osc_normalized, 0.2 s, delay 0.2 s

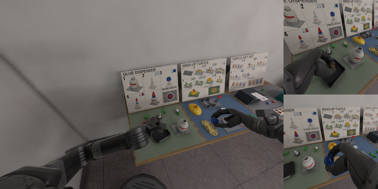R 439 -284 157, 7 56 -83, 99 -12 0, 30, tips 15 25 124, 24 70 125, 6 70 125, -10 43 56, -22 42 51. L 388 -23 69, 15 -57 -81, -96 -26 1, 7, tips 16 -36 124, 24 -56 126, 6 -58 126, -10 -42 57, -22 -41 52. Base. Camera 106 17 580, 72 17 -67, 22 -98 -2

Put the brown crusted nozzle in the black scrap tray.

[0.000, 0.000, 0.000, 0.000, 0.000, 0.000, 0.69, 0.000, 0.000, 0.000, 0.000, 0.000, 0.000, 0.000, 0.000, 0.000, 0.000, 0.000, 0.000, 0.000, 0.000, 0.000, -0.001, 0.001, -0.018, 0.000, 0.000, 0.000, 1.00, 0.000, 0.000, 0.000, 0.000, 0.000, 0.000, 0.000, 0.000, 0.000, 0.002, -0.004, 0.007, -0.002, 0.006, 0.006, 0.000, 0.000, 0.000]
